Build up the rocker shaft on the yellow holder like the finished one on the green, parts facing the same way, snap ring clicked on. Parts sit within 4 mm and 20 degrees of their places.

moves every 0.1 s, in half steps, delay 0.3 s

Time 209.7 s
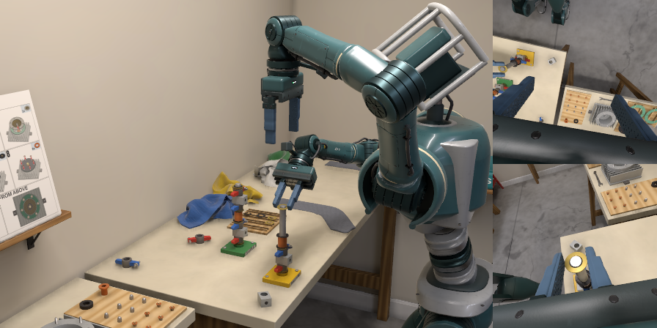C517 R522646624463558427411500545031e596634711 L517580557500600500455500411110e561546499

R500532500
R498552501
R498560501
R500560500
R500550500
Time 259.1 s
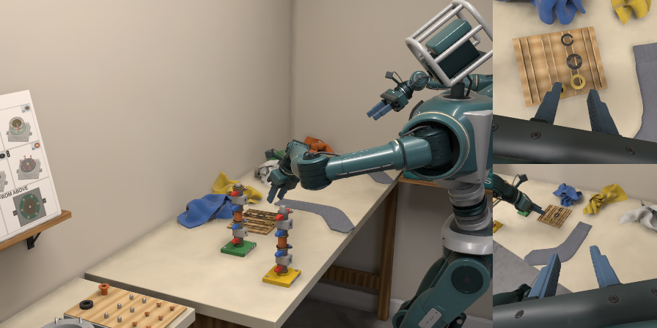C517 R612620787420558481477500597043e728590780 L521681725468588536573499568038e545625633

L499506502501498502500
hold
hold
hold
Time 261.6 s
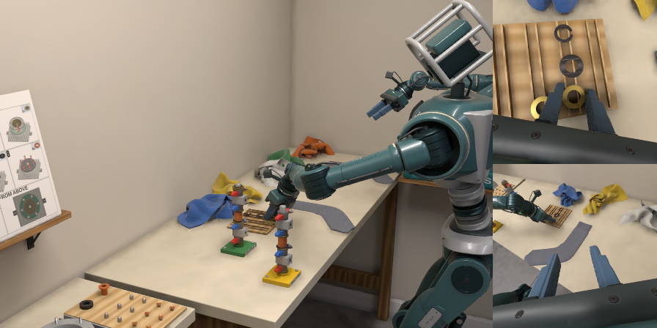C517 R612620787420558481477500597043e728590780 L518696729464586535570500571031e547632637

L499472498
L499484498
hold
hold
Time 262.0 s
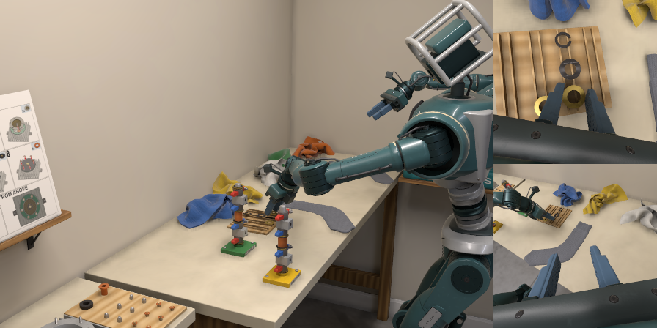C517 R612620787420557481477500597043e728590780 L518690729464586536570500571031e546628636

hold
L500488485500504500500
L502474468500510500500
L503454445500516500500
L505442428500520500500
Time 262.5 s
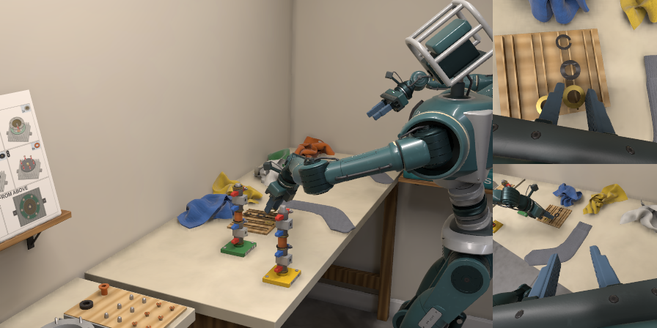C517 R612620787420558481477500597043e728590780 L518689729464586536570499571031e545627635

L503432416500524500500
L504428410500526500500
L503428408499528498500
L503428408498528499500
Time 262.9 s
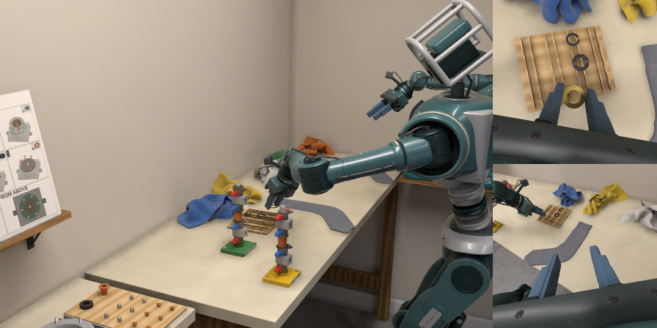C517 R612620787420557481477500597043e728590780 L519679716469586540578500562031e544621618

L505428407498526501500
L504428403500526500500
L505436401500526500500
L504440397500524500500
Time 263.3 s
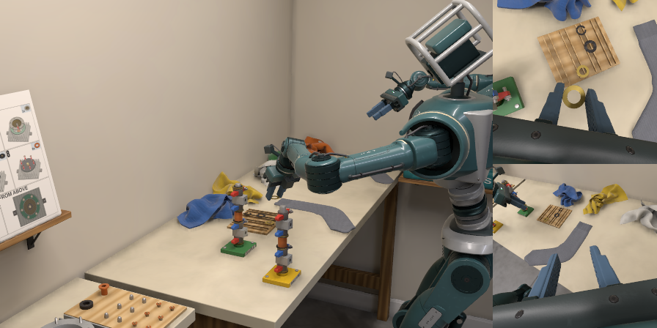C517 R612620787420557481477500597043e728590780 L519664697477586545589500546031e549613597

L505450393499524498500
L504456389499522498500
L504466387500520500500
L504474382500520500500
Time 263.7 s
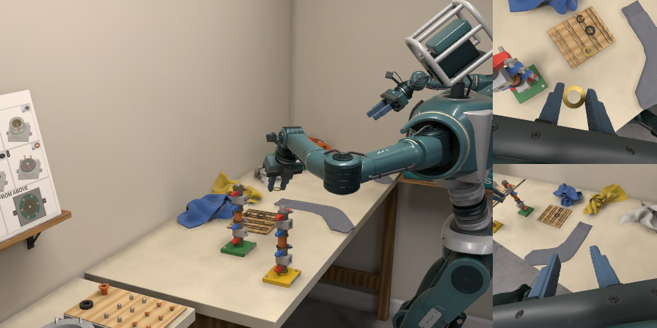C517 R612620787420557481477500597043e728590780 L521650676485586548595500530031e559608578

L504480381498518501500
L503482385498518501500
L504492395500514500500
L504502403499510498500
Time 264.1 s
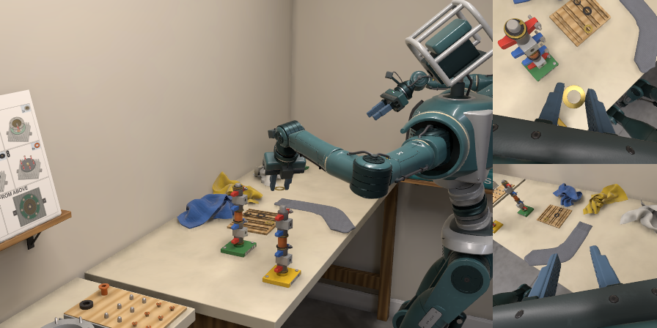C517 R612620787420557481477500597043e728590780 L522643652493586550599500515031e574605565

L503508429
L500510454
L500508479
hold
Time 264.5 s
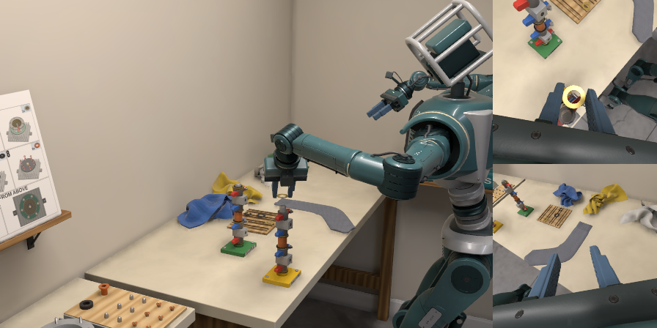C517 R612620787420557481477500597043e728590780 L523642630497586551600499507031e585603558

L500500500
hold
hold
hold
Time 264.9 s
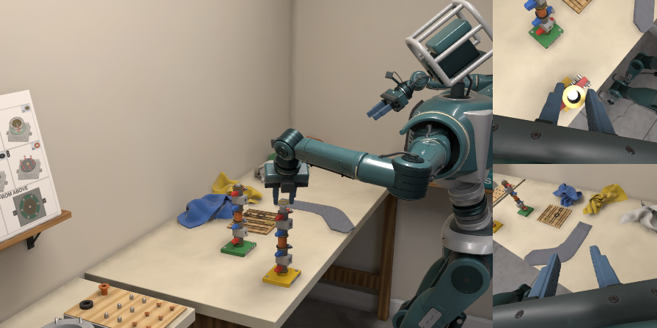C517 R612620787420558481477500597043e728590780 L523643626497586550600499506031e586603557

hold
L501500502
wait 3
L498500501
L497502503
L497508503
L498514501
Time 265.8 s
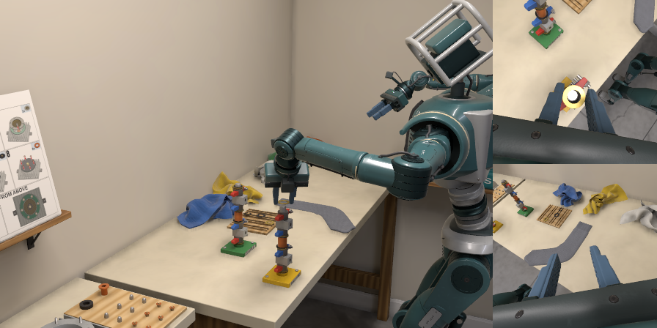C517 R612620787420558481477500597043e728590780 L523643626497586550600499506031e586603557

L500516500
L500516500501500502500
L500514500
L500514500
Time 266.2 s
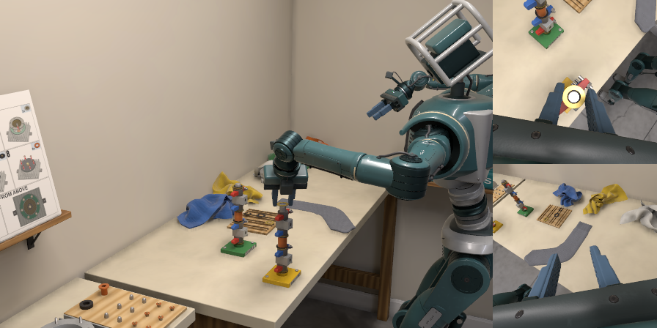C517 R612620787420558481477500597043e728590780 L522645627497586550600499506031e586603558

hold
L500502500
hold
hold
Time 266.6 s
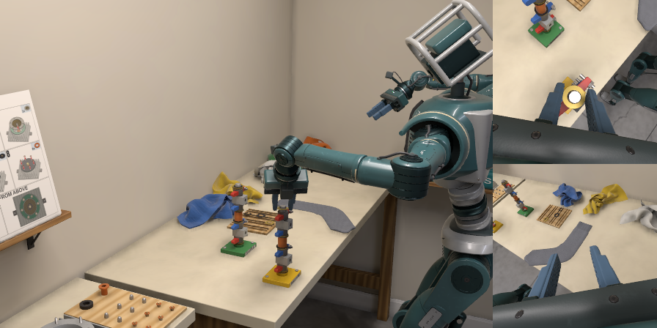C517 R612620787420558481477500597043e728590780 L522648627497586550600500506031e586603557

L500500500500500500512
hold
hold
hold
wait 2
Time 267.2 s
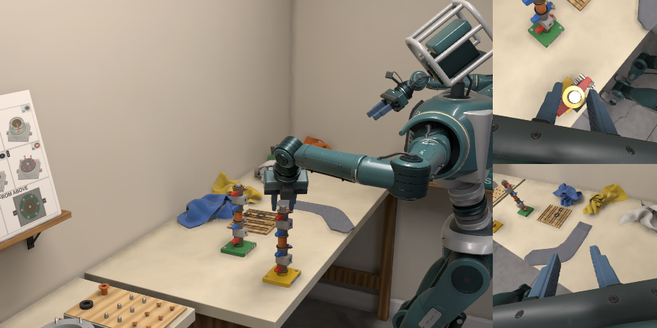C517 R612620787420558481477500597043e728590780 L522648627497586550600500506043e586603557

L502482491
L501466487500498500500
L497468518500492500500
L492486560500484500500
L488504597500480500500
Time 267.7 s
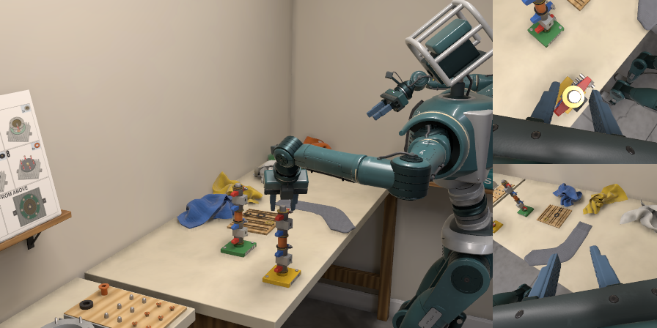C517 R612620787420558481477500597043e728590780 L522645626497586550600500506043e587603557

L486518612499476498500
Re500502500 L485524618500476500500e430512547
L487524616500476500500
L486522614500476500500
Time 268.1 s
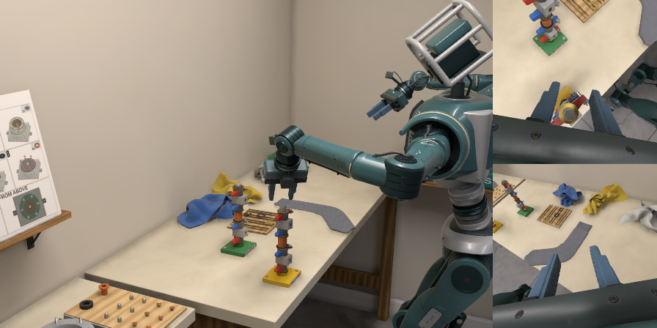C517 R612620787420558481477500597043e728590780 L521644639491587549598500518043e577605562

L487526616502476499500
L485524616502476499500
L487524616500476500500
L487524616500476500500e438508598
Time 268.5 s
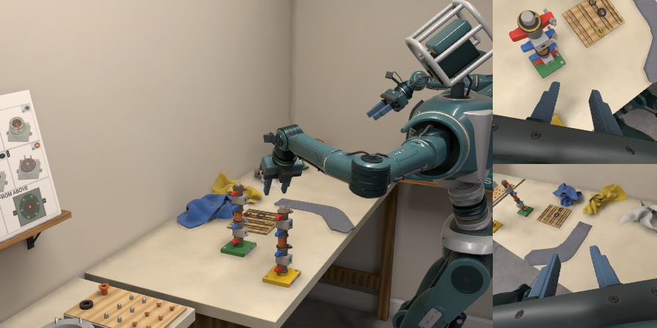C517 R612620787420558481477500597043e728590780 L517649664483587547594500535043e562607576

L486526614500476500500e446508604
L486532612501478502500e456512604
L487544610500478500500
L487556603502480499500
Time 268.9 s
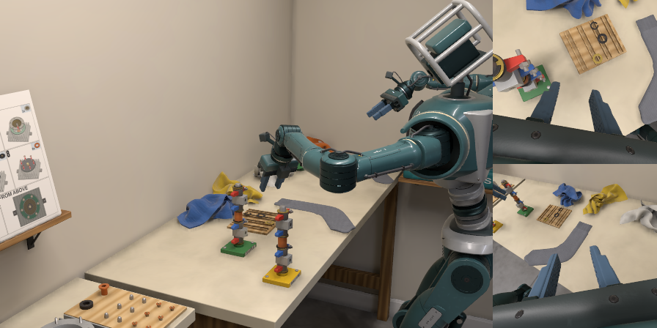C517 R612620787420558481477500597043e728590780 L514654689476587543587499550043e548610596

L488566597502482499500
L489578588500484500500
L489582580500486500500
L490584569500488500500
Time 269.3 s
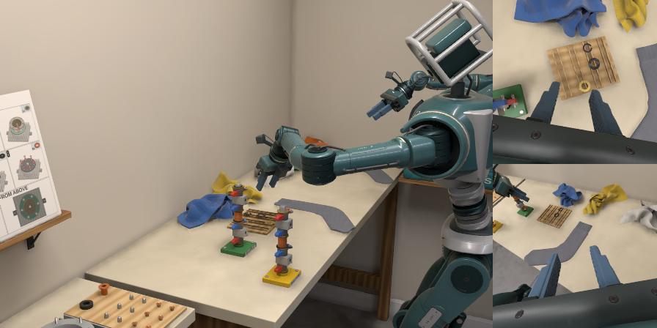C517 R612620787420558481477500597043e728590780 L512664712469587540578499562043e543615619

L491578558501490502500
L493560541501494502500
L494540524500496500500
L494522510
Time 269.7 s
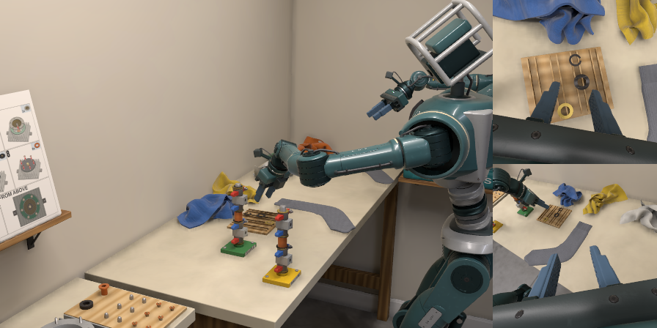C517 R612620787420558481477500597043e728590780 L510681728466587536572499569043e545624637

hold
hold
hold
hold
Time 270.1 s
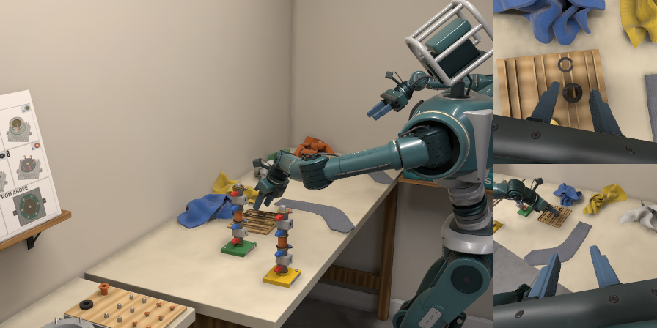C517 R612620787420558481477500597043e728590780 L509688733465587536570499571043e546626642

L501510502
L499520504
L497530505
L497532503
L499526502
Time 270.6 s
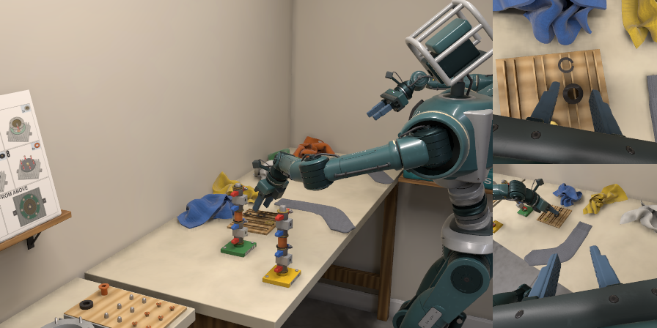C517 R612620787420558481477500597043e728590780 L509690734465587536570499571043e547627643

L500518500
L500510500
hold
hold
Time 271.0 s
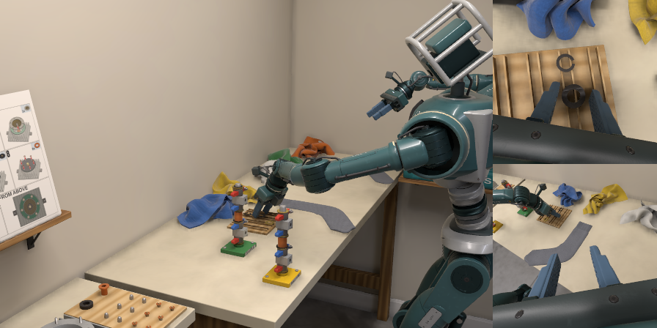C517 R612620787420558481477500597043e728590780 L509696734465587536570499571043e548630644

L500502500500500500487
hold
hold
hold
L501496502
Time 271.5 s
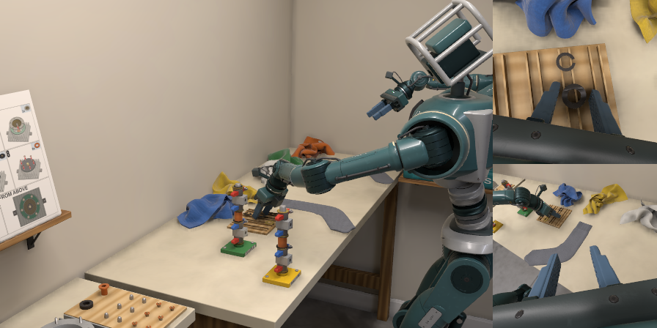C517 R612620787420558481477500597043e728590780 L509696734465587536570499571034e548630644

L501484502
L500470500
L499466498
L499470498
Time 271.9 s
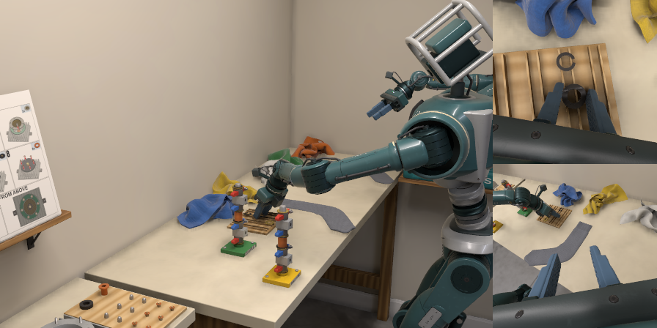C517 R612620787420558481477500597043e728590780 L509695734465587536570499571033e548630644

hold
L500494500
hold
hold
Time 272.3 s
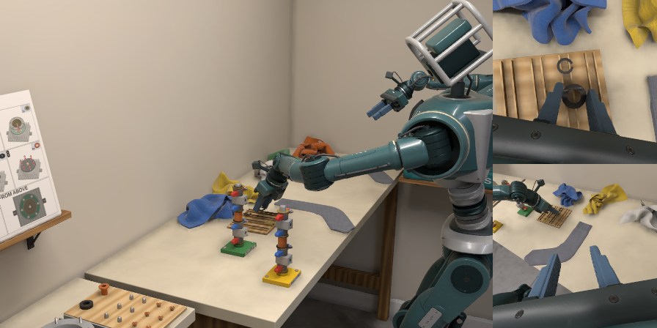C517 R612620787420558481477500597043e728590780 L509689734465586536570499571033e547627643

L502488485500504500500e492486479
L505474465500510500500
L506454440500516500500
L509442423500520500500
L510432410500524500500
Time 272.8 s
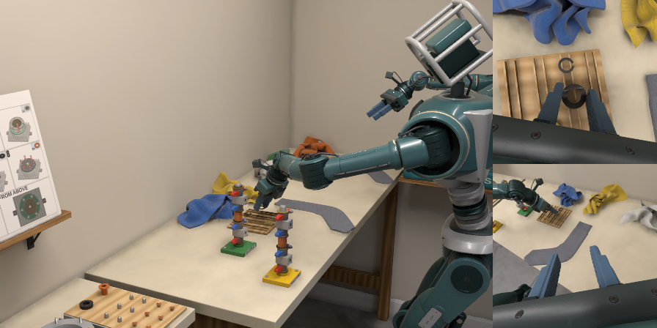C517 R612620787420558481477500597043e728590780 L509687731466586537573499569033e545625639

L513428405500526500500
L512426403498526501500
L512424401498526501500
L514428401499526498500
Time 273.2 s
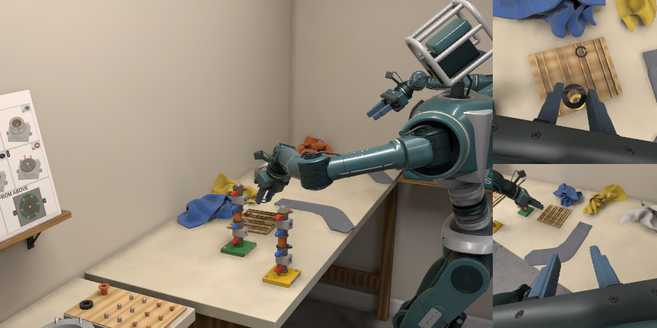C517 R612620787420557481477500597043e728590780 L511673713472586542583500556033e544618617

L514432401499526498500
L513434397500526500500
L513442392500526500500
L514448388500524500500
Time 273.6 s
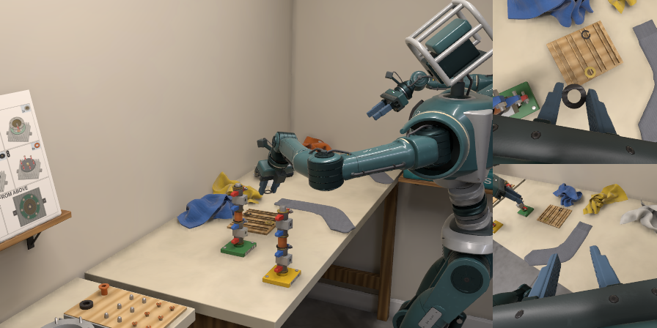C517 R612620787420557481477500597043e728590780 L514658692480586546592500540033e549611595

L513458384500522500500
L515466382499520498500
L514474380499518498500
L514478380498518501500
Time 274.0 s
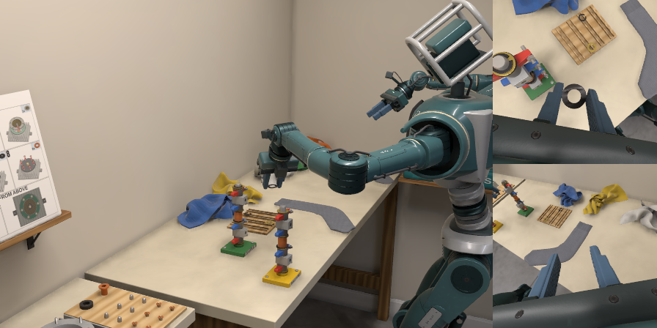C517 R612620787420557481477500597043e728590780 L517647669488586549597500524033e561607577

L514482380498518501500
L514492388500514500500
L511500399500510500500
L508506425
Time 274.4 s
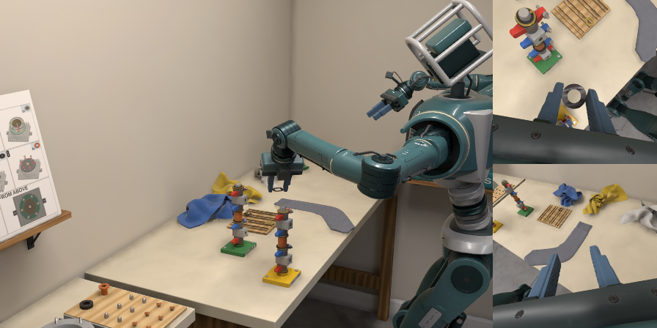C517 R612620787420557481477500597043e728590780 L521642644494586550599500511033e576604563

L505508451
L502508477
hold
hold
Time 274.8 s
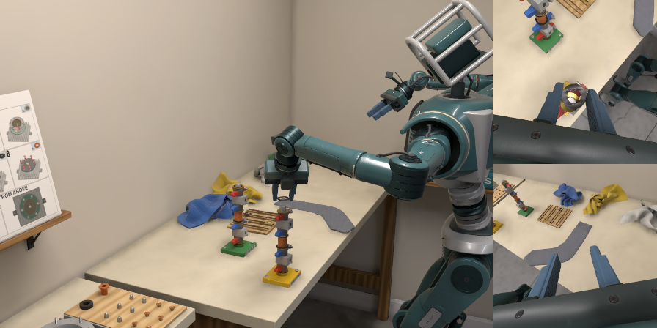C517 R612620787420557481477500597043e728590780 L523642627497586551600500506033e586603557

hold
L499502502
L499504502
L499508502
L498512501
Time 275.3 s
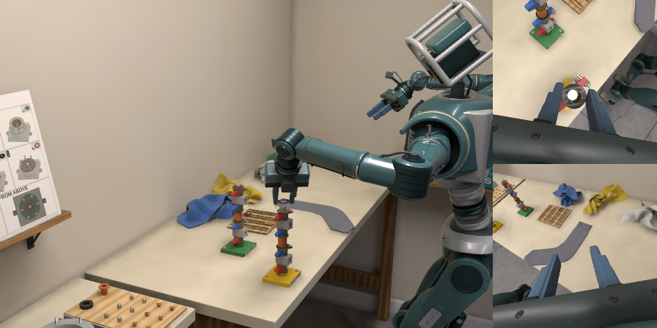C517 R612620787420558481477500597043e728590780 L523643626497586550600500506033e587603557

L500516500
L500516500
L500512500
L500510500
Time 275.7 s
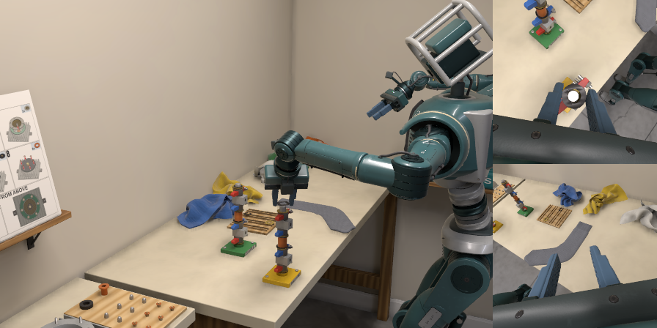C517 R612620787420558481477500597043e728590780 L523645626497586550600500506033e587603557

hold
hold
hold
L500500500499500498512
